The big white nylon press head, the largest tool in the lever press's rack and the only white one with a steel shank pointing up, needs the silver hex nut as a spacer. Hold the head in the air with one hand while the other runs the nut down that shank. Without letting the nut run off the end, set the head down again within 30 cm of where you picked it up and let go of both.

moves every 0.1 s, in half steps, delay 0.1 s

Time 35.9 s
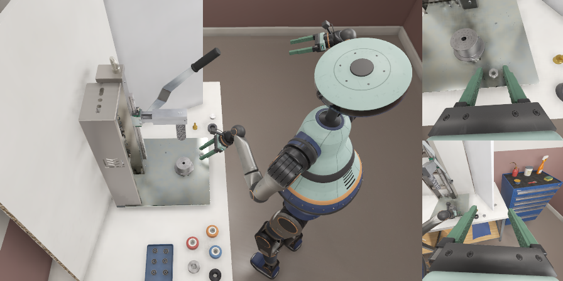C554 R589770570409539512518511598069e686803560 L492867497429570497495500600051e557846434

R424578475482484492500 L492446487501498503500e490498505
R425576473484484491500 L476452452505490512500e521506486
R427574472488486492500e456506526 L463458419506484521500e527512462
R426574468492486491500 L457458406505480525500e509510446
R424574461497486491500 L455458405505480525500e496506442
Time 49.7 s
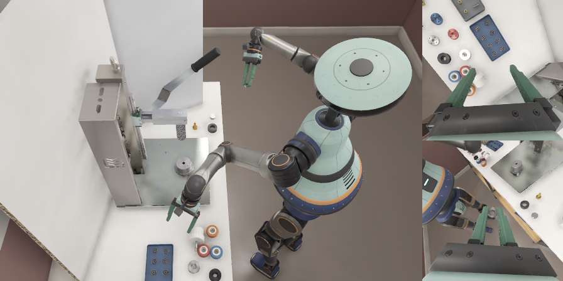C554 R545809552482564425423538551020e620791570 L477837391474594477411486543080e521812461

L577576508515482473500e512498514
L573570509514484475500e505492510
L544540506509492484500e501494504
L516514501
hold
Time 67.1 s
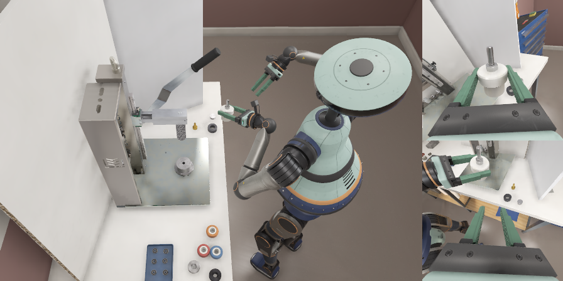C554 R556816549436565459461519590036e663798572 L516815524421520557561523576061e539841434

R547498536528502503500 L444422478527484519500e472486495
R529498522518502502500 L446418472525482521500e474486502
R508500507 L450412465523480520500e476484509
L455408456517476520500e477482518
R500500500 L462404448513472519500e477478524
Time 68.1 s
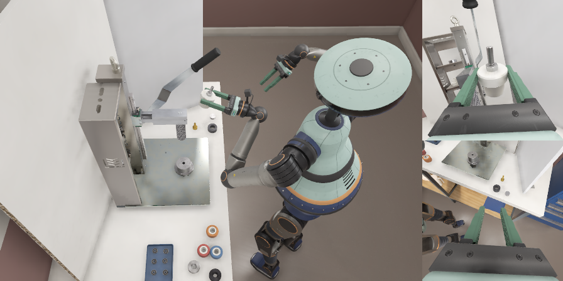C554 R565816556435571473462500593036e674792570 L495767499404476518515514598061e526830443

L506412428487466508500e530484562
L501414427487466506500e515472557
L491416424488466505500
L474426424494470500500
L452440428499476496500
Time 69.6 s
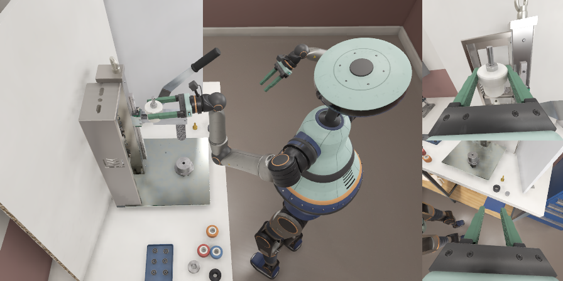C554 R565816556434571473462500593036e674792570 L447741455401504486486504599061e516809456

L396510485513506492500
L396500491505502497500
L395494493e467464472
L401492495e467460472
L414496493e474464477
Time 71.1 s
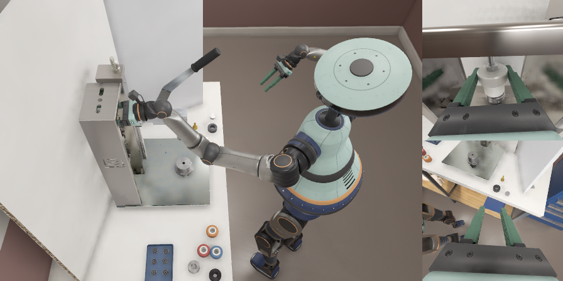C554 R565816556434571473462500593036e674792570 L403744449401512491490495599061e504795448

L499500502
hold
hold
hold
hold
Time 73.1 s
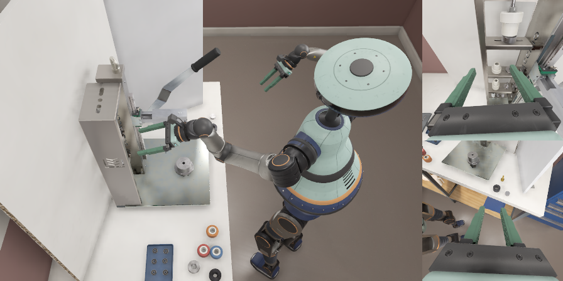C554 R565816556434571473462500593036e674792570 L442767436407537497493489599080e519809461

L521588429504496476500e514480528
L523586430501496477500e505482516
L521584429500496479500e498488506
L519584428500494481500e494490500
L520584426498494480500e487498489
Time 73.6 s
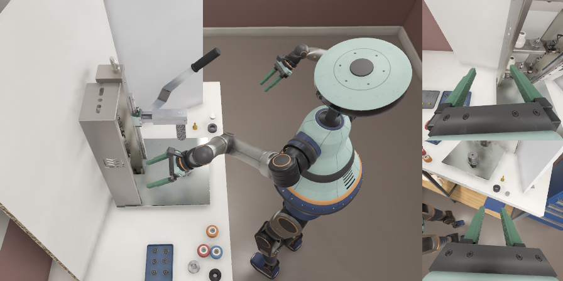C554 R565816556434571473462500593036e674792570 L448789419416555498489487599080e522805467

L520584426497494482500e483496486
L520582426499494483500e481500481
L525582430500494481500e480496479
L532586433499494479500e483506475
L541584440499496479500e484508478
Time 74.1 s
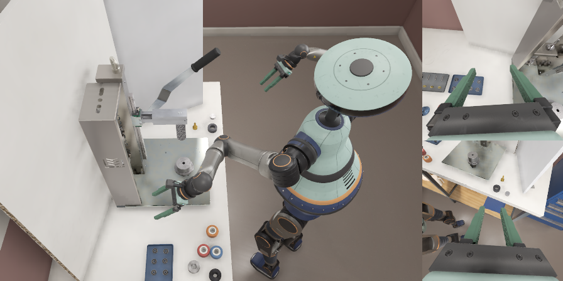C554 R565816556434571473462500593036e674792570 L453812400427568495483489598080e517804463

L551584447499496479500e488508479
L560582457499498479500e495514484
L571578462497498476500e495508488
L579574475500500475500e500510494
L587570484500500475500e504508499
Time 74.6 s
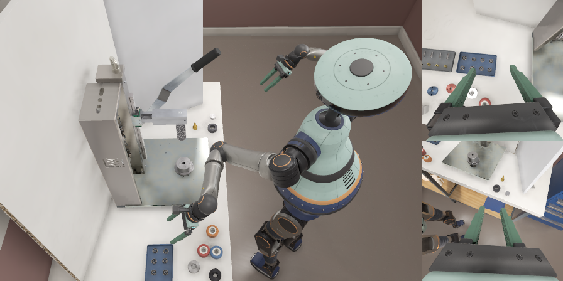C554 R565816556434571473462500593036e674792570 L469837385444582492479495598080e514807457

L590566487499500477500e506508502
L591566492499500477500e513520498
L591566492500500475500e519534494
L585560492501500477500
L552536494501500485500
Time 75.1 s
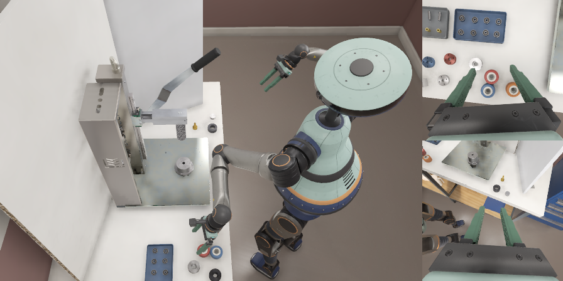C554 R565816556434571473462500593036e674792570 L494856382464593493479499598080e517812457

L518512497
L502502501
hold
L500504500500500500490
L499530502
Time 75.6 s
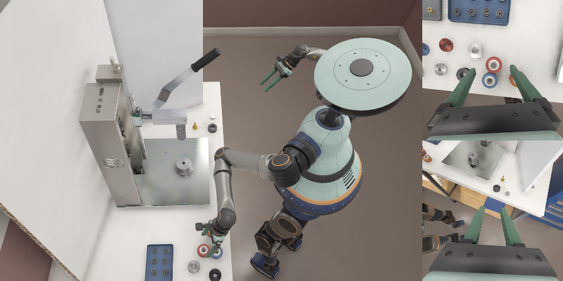C554 R565816556434571473462500593036e674792570 L501861382470595493479500598080e519815456

L499556504
L497560503
L496550501
L492538498
L492530498
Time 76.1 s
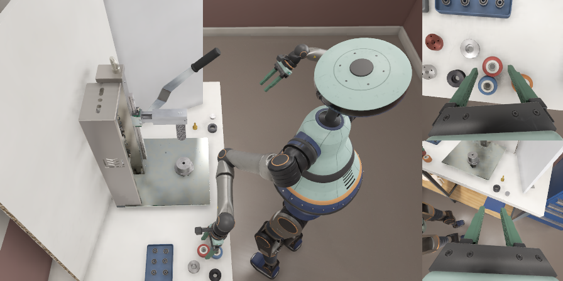C554 R565816556434571473462500593036e674792570 L501872382470595493479500598070e523818457

L492526499
L492522499
L496512499
hold
L500500500
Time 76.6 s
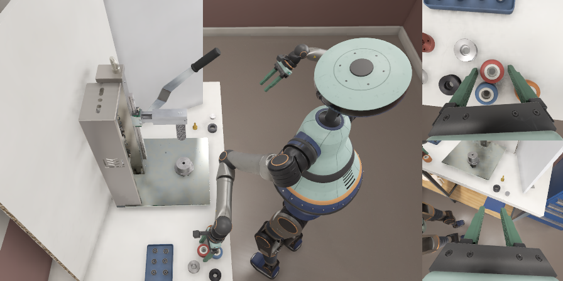C554 R565816556434571473462500593036e674792570 L498880382470595493479500598070e524820456

hold
L500500500500500500493
L500500500
L500500500500500500493
hold
L500500500500500500493
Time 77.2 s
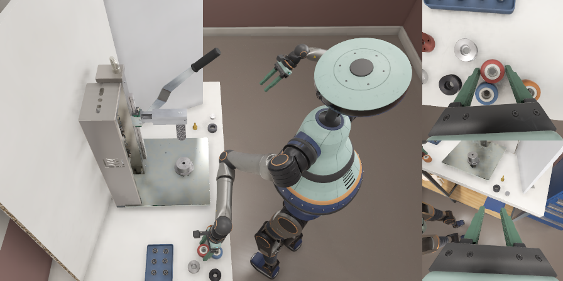C554 R565816556434571473462500593036e674792570 L499880382470595493479500598059e524820456

hold
L500500500500500500493
hold
hold
hold
L494492504
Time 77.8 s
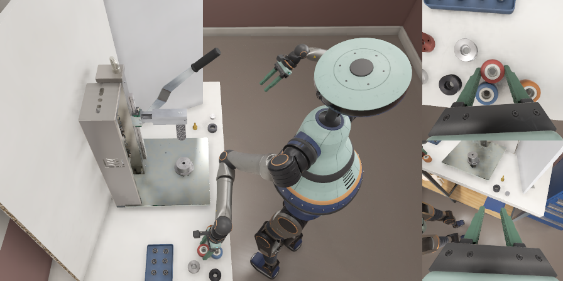C554 R565816556434571473462500593036e674792570 L499880382470595493479500598053e524820456

L486484510
L470484520
L457492528
L457500530
L462508526
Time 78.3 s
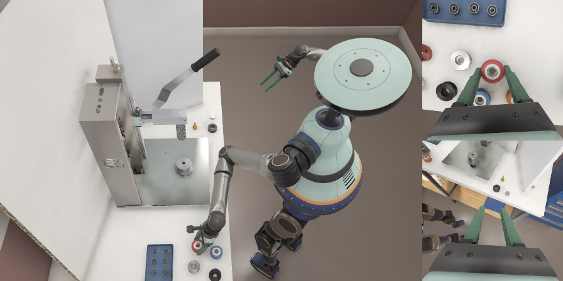C554 R565816556434571473462500593036e674792570 L491877386470595493479500598053e523817459

L475512517
L491514508
L497510501
L500506500
hold
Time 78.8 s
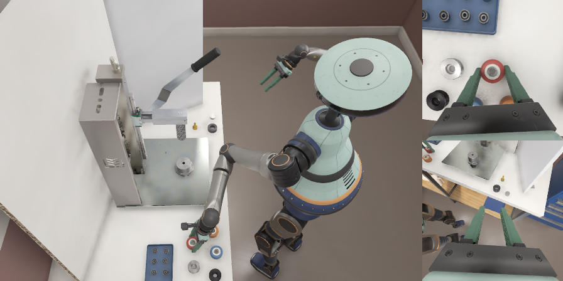C554 R565816556434571473462500593036e674792570 L487880389470595493479501598053e524815461

hold
L500502500502500501522
L500500500
L500500500500500500500
L500498500
hold
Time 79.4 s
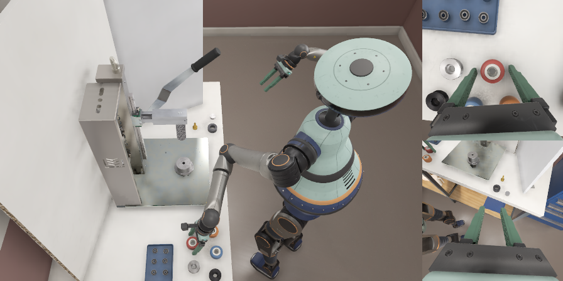C554 R565816556434571473462500593036e674792570 L487880390470595493479500598075e524815461

hold
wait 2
L500478500
L500454500
L497430497e478468503
L494412494e468458500
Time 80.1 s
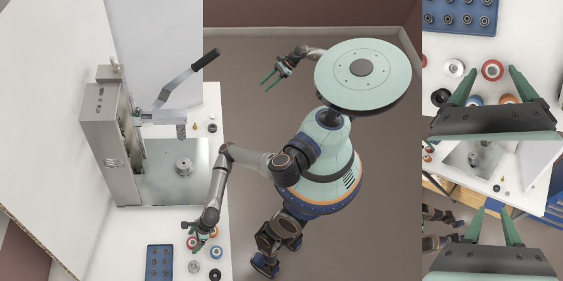C554 R565816556434571473462500593036e674792570 L487875390470595493479500598075e523813462

L489402488
L487406487
L490442491
L497482497
hold
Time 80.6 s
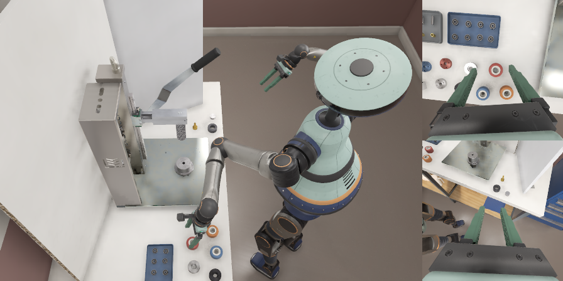C554 R565816556434571473462500593036e674792570 L484852387470595493478500598075e515804460

hold
hold
hold
hold
hold
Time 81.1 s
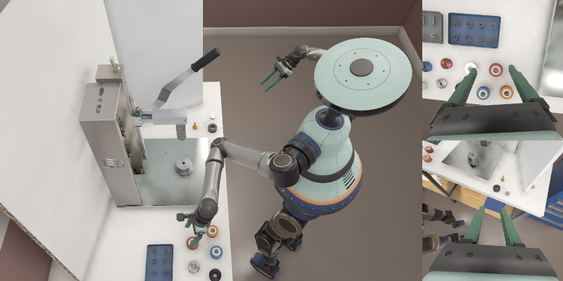C554 R565816556434571473462500593036e674792570 L484852387470595493479500598075e515804460

hold
hold
hold
hold
hold
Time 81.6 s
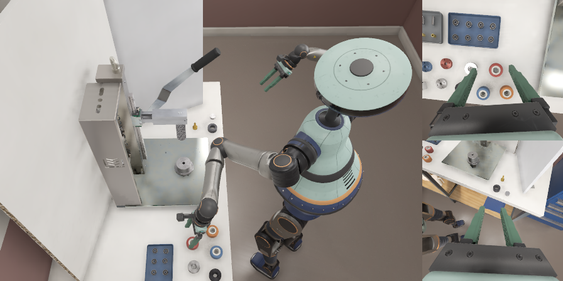C554 R565816556434571473462500593036e674792570 L484852387470595493479500598075e515804460

done
